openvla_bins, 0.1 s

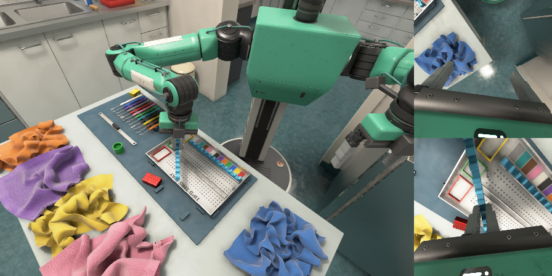R -97 25 672, -14 70 70, 98 2 18, 11. L 344 52 450, -4 68 73, 100 1 5, 110. Base. Camera 598, 5 -68 -73

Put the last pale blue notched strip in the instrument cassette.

134 131 125 128 118 119 1 128 128 128 128 128 128 255 128 128 128
